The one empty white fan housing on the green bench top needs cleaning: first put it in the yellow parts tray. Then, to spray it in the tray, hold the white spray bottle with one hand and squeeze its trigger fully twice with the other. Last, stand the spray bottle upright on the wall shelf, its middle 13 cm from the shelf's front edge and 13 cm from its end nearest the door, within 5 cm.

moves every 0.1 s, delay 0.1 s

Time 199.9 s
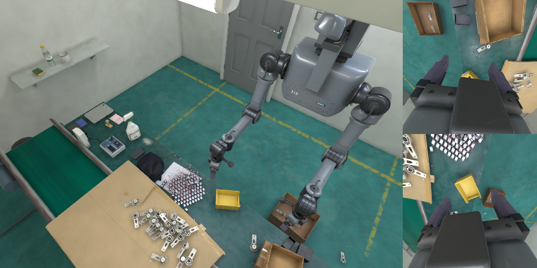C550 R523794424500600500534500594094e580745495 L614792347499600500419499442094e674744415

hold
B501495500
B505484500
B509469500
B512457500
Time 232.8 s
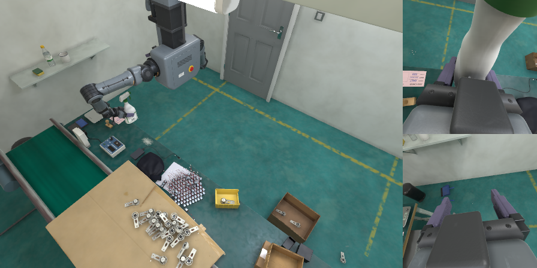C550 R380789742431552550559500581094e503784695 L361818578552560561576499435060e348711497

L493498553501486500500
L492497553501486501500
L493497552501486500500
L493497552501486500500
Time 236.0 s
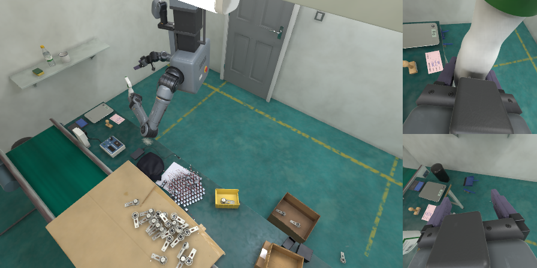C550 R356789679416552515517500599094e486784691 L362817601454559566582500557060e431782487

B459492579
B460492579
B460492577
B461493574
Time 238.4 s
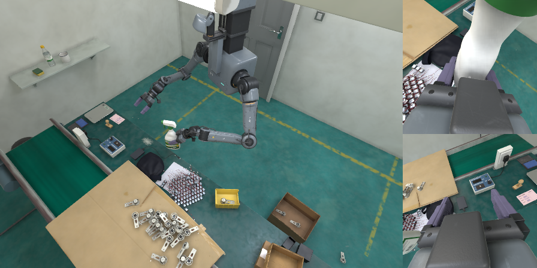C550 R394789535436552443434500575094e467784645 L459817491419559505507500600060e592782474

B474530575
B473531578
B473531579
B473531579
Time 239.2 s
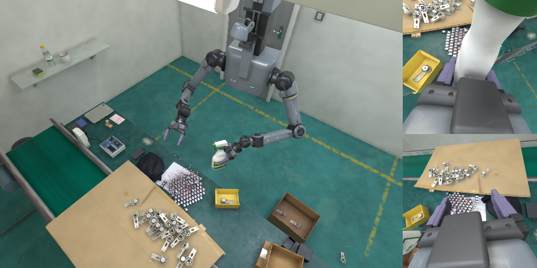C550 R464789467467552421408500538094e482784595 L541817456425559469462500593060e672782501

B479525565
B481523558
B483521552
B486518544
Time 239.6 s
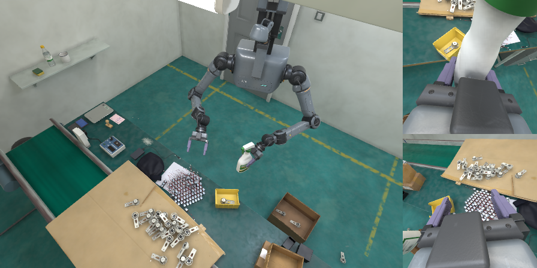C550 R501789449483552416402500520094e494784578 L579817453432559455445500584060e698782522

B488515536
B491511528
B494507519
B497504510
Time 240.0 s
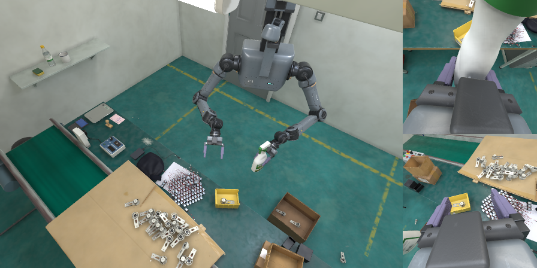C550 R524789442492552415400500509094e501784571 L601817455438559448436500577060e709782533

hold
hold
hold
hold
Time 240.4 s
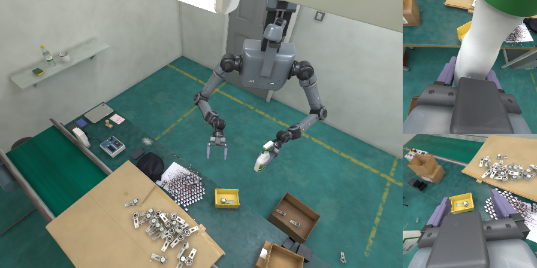C550 R525789442493552415400500508094e501784571 L601817455438559448436500577060e709782534

hold
hold
hold
R512512503498497494500 L500511500504500495500
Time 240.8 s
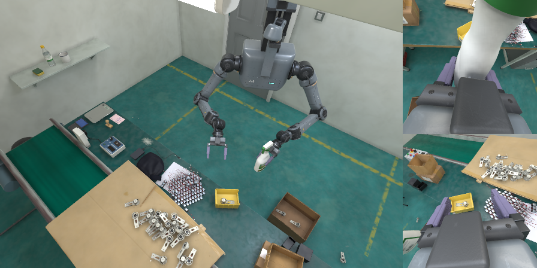C550 R525789442493552415400500508094e501784571 L602817455438559448436500577060e709782534

R523525507496493488500 L500524500508500491500
R527530509496492486500 L500528501509500490500
R527529508496492485496 L501527501509500489500
R527528507495492485500 L501526500509500489500
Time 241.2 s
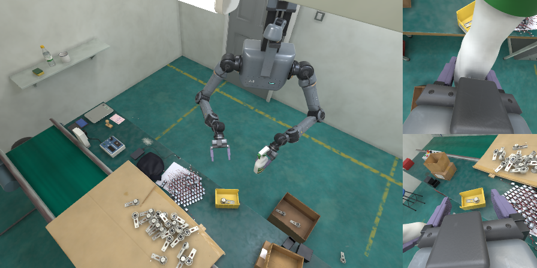C550 R536801445513546412402520497094e505788579 L602830455449574457436500577060e702783528

R526528508495492486495 L501526500509500489500
R527528509496491485500 L501526501509501489500
R527528509496491485500 L501525501509501489500
R526527508496492486500 L500525500508500489500
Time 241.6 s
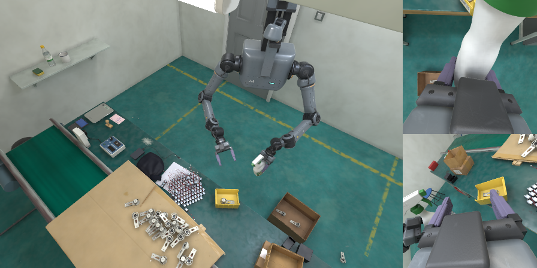C550 R549815449536533413412543481089e511790585 L602844456464589471437500577060e692784521

R526527509496492486500 L500525500508500490500
R526527509495492486500 L501525501509500490500
R526527509496492486496 L501525501509500489500
R526527509496492485500 L501524501509500489500
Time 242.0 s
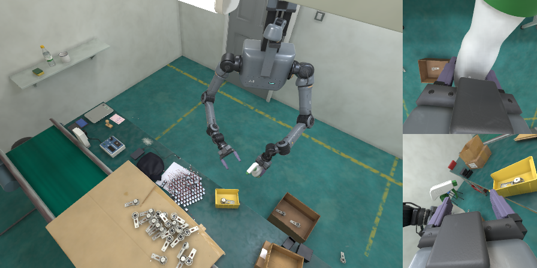C550 R560826453550520416424558469089e516793585 L602855456478596482437500577060e678783515

R525526508496492485495 L500522501508500490500
R525526508496492486500 L500512500505500494500
R523525508496492487500
R515515506497495492500
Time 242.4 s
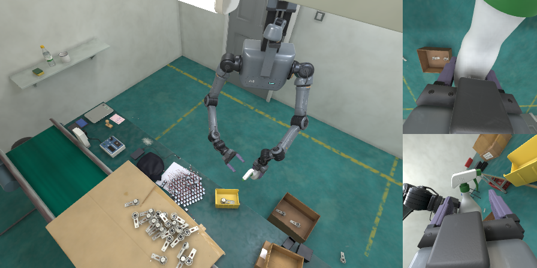C550 R571838457562502422443570457084e522794577 L602862456488599490436500577060e669781511

L501498500
hold
R499500499
L500497499
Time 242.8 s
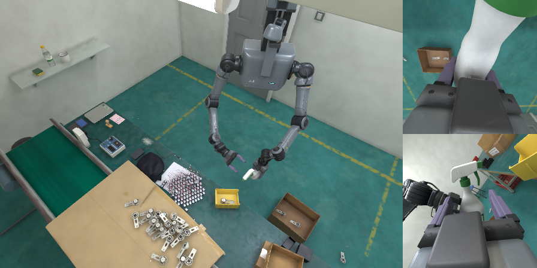C550 R572839458563500423445571455084e523794576 L602862457488599490437500577060e670781512

hold
R500499499 L500497499
R500499498 L500497498
hold
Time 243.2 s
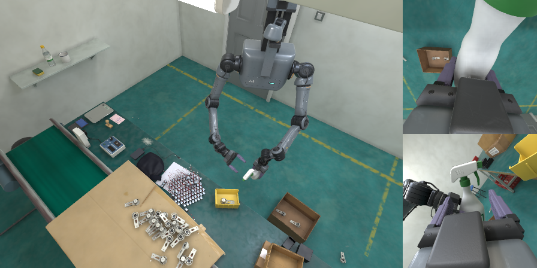C550 R572839457563500423445571455084e523794575 L603862456488599490437500577060e670781511

hold
hold
hold
R514500483
R528500466500501500500
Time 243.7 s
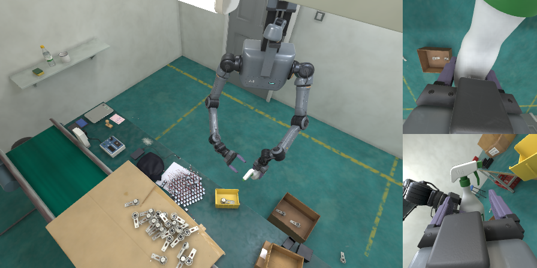C550 R574839455563500423445571455084e524795572 L602862457488599490437500577060e670781511

R532498461
R526499468
R519501476501500501500
R514501483 L498498501
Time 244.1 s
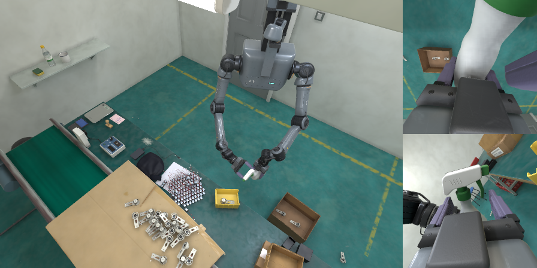C550 R586839440563500422445571456084e533793557 L603862456488599490437500577060e670781511

R508500490
hold
hold
hold
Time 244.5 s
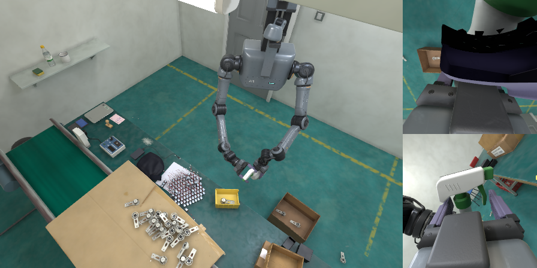C550 R588839438563501422445571456084e535792554 L602862456488599490437500577060e670781511

hold
hold
hold
R499500500
hold
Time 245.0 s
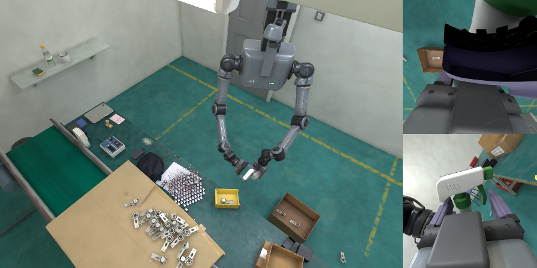C550 R588839438563501422444571456084e535792555 L602862456488599490437500577060e670781511

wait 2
R500499499500500500460
R500499499500500500460
R500500499500500500460
hold
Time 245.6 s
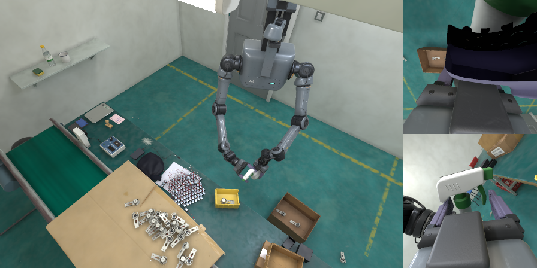C550 R588839438563501422444571456084e535792555 L602862456488599490437500577060e670781511

hold
R500500499500500500460
R500500500500500500490 L500497499500501500500
R498500499499500501490
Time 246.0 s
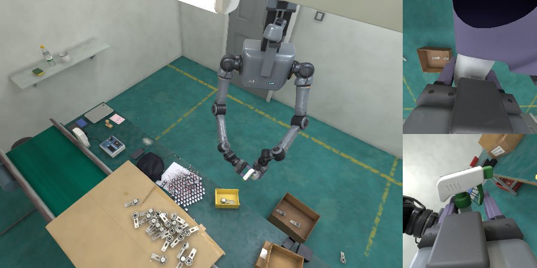C550 R588839438563501422445571456053e535792555 L602862456488599490436500577060e669781511

R498500499499500501490 L500497500
R498501499499500501490
hold
R500499499499500500490
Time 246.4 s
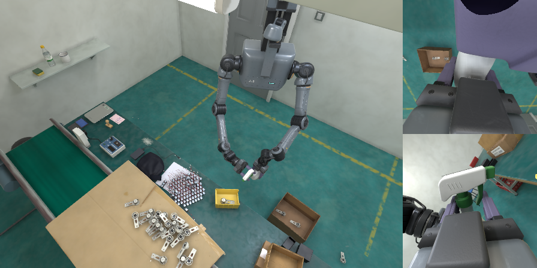C550 R588839438563500422445571456053e535792555 L602862456488599490436500577060e669781511

R499500498500500501490
R499500499500500501490
R499500499500500501490
hold
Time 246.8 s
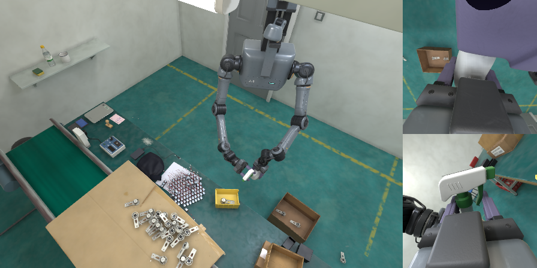C550 R588839438563501422445571456053e535792555 L602862456488599491437500577060e669781511

hold
hold
R499500498499500500525
hold
hold
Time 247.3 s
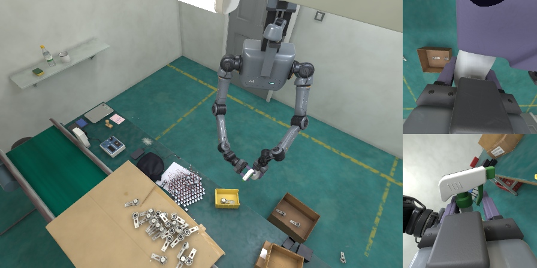C550 R587839438562500422445571456062e535792554 L602862456488599491437500577060e669781511

hold
R501500500500500501500
hold
hold
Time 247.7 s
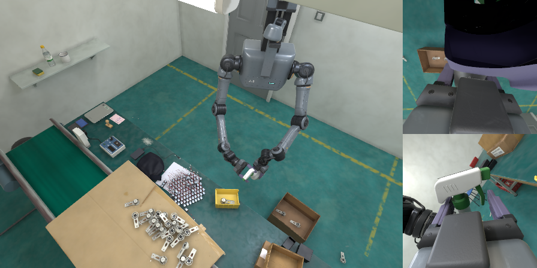C550 R588839438563501422444570456078e535792554 L602862456488599490437500578060e669781511

hold
R500499499500500500460
R500500499500500500460
R500500500500500500460
R500499500500500500460
R500500499500500500490
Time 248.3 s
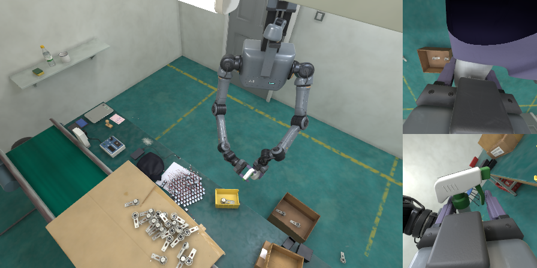C550 R588839438563501422445571456059e535792555 L602862456488599490437500577060e669781511

R498501498499500500490
R498500498499500501490
R498500498499500501490
R499500499499500501490
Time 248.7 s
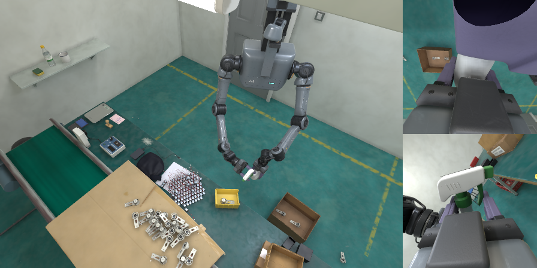C550 R588839438563500422446571456052e535792554 L602862456488599490436500577060e669781511

R498500498499500501490
R499500498499500501490
R499500498499501502490
hold
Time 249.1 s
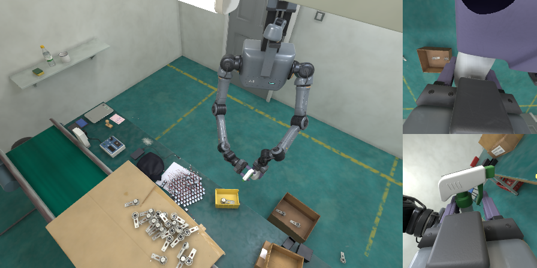C550 R588839438563500422446571456052e535792555 L602862456488599490436500577060e669781511

hold
R498500498500500501500
R498500498
hold
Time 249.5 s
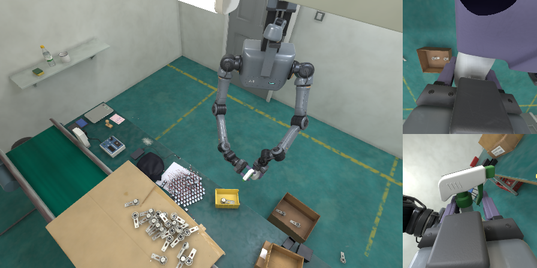C550 R588839438563501422445571456052e535792555 L602862456488599491437499577060e669781511

R499500498499500501527
hold
hold
hold
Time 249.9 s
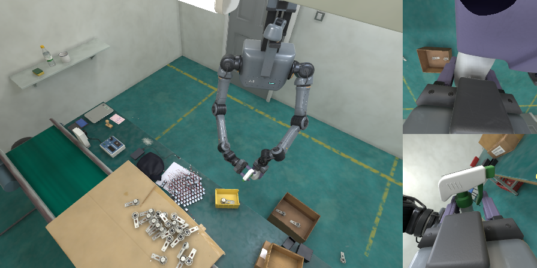C550 R588839438563500422446571456052e535792554 L602862456488599490436500577060e669781511

hold
hold
R497500503
R486500516
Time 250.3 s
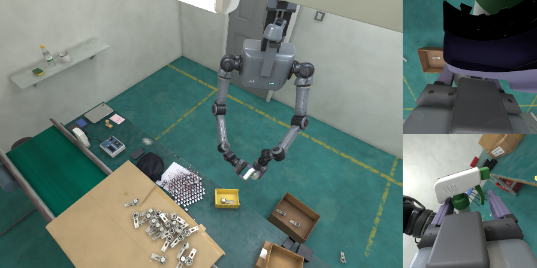C550 R587839438563500422445571456079e534792555 L603862456488599490437500578060e669781511

R474500531500500500504
R468500538500500501500
R467498536501500502500
R467493527502501507500
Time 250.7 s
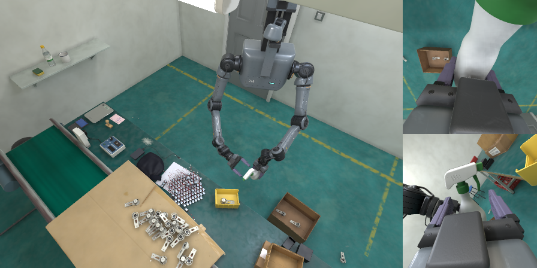C550 R572838455562504422442569457083e525795573 L602862456488599490437500578060e669781511

R468488518503501512503 L503495497499499501500
R469486511504501514500 L513483492495495503500
R472486506505501515500e471489517 L526471486490491505500
R475486504505501516500 L534466483489490506500
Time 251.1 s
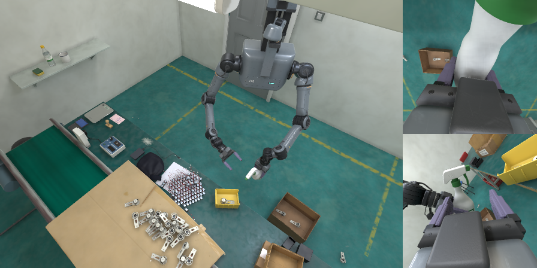C550 R560833460559521422429559462086e512791585 L608855453485597482431503573060e679782514

R474486504504501516500 L533466483489490507500
R472486505504501516500 L530465483489490507500
R471486505505501516504 L531465484489490506500
R472485504505501516500 L532465484489489506500e538491513
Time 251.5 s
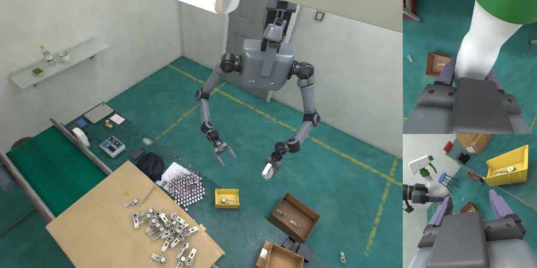C550 R546826463548543424414540468086e501785589 L624839445479590461419507558060e697782521

R472485504505501516505 L533465484489489507500
R472485504505501516500 L533465483489490507500
R472485505505501516500 L532465484489490506500
R471485505505501516500 L532464484488489506500
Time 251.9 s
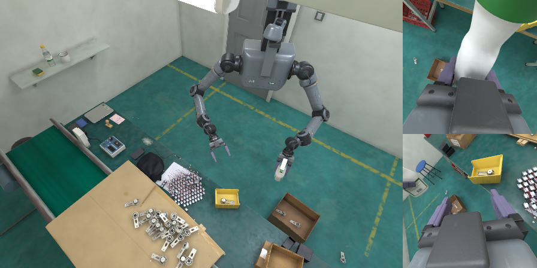C550 R536820465536557426407522471091e491778589 L637826439478581445411506545060e713777528

R471485505505501516500 L533464484488490506500
R472485505505501516500 L534465484489490506500
R473486504505501515500 L534465484489489507500
R483491502503501509500 L533464485488489507500e524482513
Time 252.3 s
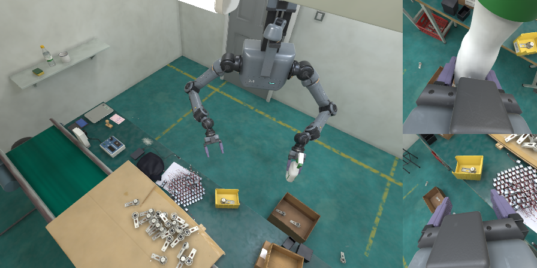C550 R523814467520570431404501474091e483769587 L652811432481568429404503529060e724770535

L531466487489490505500
L520478492494495503500
L506492497498499501500
hold
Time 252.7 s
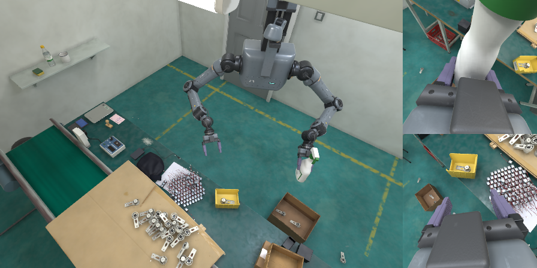C550 R522813468518571431403499474091e482769587 L660802428484559421402500520060e730766537

hold
L501498499
hold
hold
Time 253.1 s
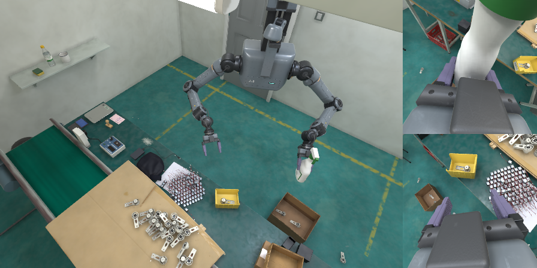C550 R522813468518571431403499474091e482769586 L660802428484559421402501520060e730766537

R501500499
hold
hold
hold
R500500500
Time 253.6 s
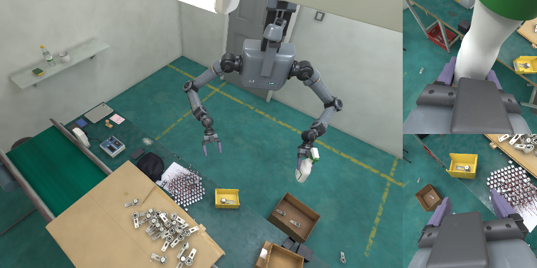C550 R522813468518571431403499474091e482769586 L660802428484559421402501520060e730766537

B501496496
B501490489
R498499499 B502483481
B502475473
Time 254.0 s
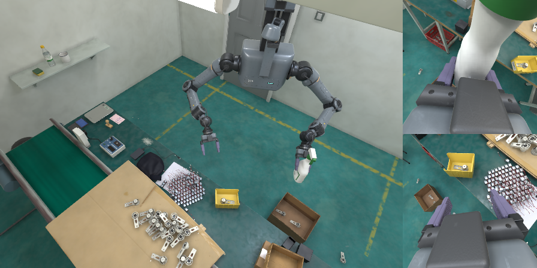C550 R512813472515571431402499478091e478769591 L648802427481559422403501524060e724766534

L499498500 B503469466
B503463459
B503457453
B504451447
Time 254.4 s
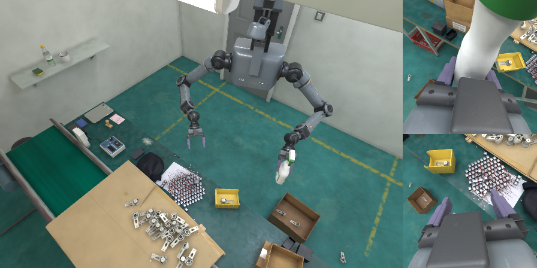C550 R485813485507570429401499489091e464769609 L616802425472559424406501535060e701766522

B504446442
B504442438
B504439433
B503436429
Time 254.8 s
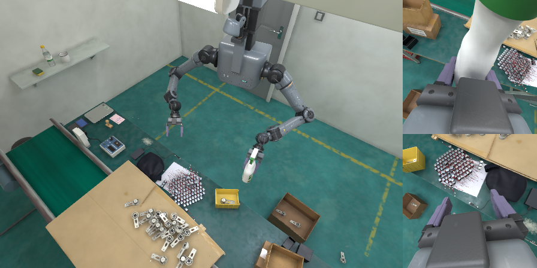C550 R437813520491570430401499511091e446769640 L551802432456559432416501555060e662766509

B503433427
B504431425
B504431424
B504430424
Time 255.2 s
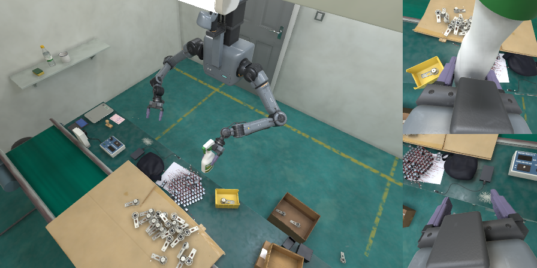C550 R401813561477570433405499531091e434769682 L495802451444559443429501571060e613766504

B503431425
B503432426
B504434428
B504437430
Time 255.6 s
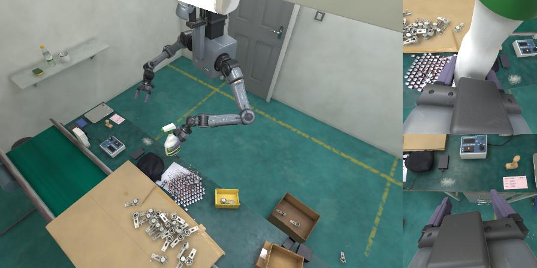C550 R371813615462571440415499552091e431769725 L437802487432560457447501585060e565766511

B503440434
B503444439
B504448444
B504454449
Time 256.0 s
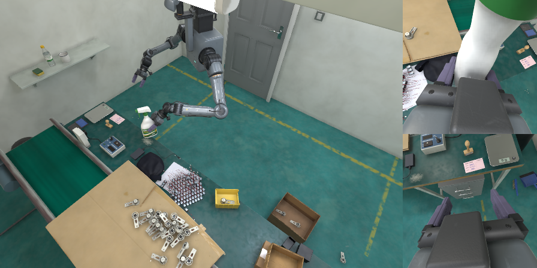C550 R356813664451571448427499568091e436769761 L397802526425560471465501594060e526766525

B503460455
B503465462
B503471469
B502479476
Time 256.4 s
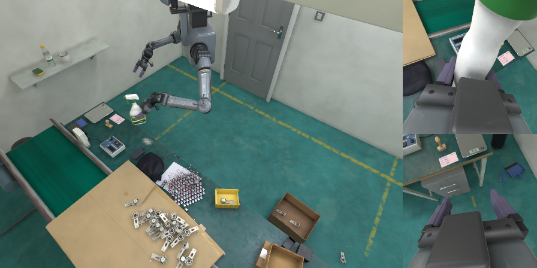C550 R352813697445571455435499576091e443769782 L375802555422559481476501597060e504766537

B502486484
B501493492
B502497496
B506498493
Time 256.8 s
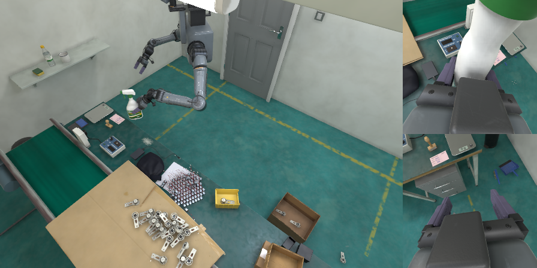C550 R352813705444571457438499578091e445769788 L370802562421559483480501598060e498766541

B513496486
B520493478
B527491470
B533489463
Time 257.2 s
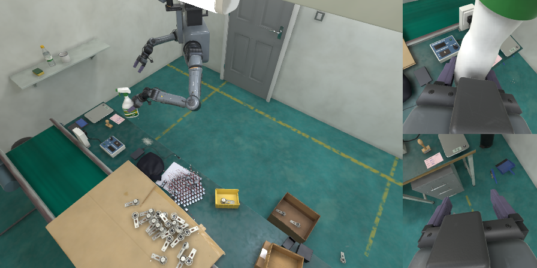C550 R346813714441571460443499582091e444769791 L355802571420559488486501599060e481766541

B538486457
B543484451
B548482445
B552481440
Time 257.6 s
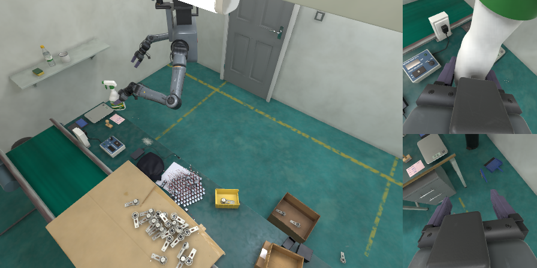C550 R334813739436571470456499590091e443769800 L322802596420559500501501600060e442766548

B556479436
B559478433
B562477430
B564476427
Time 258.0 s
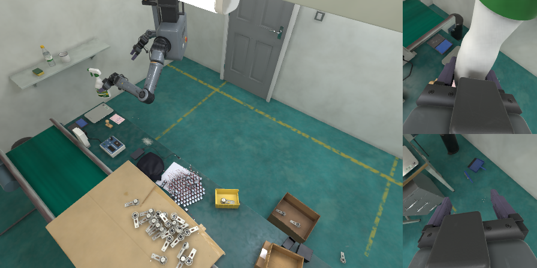C550 R323813780431570486479499598091e444769813 L277802644422559519525501597060e389766566

B564475426
B565475425
B565475425
B565475426
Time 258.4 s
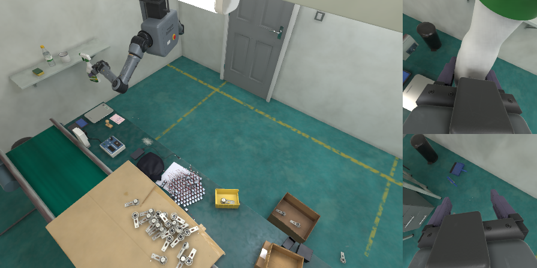C550 R322813817429571500499499600091e447769826 L249802693428559535544501590060e337766599

B563476428
B561477430
B558478433
B555479437
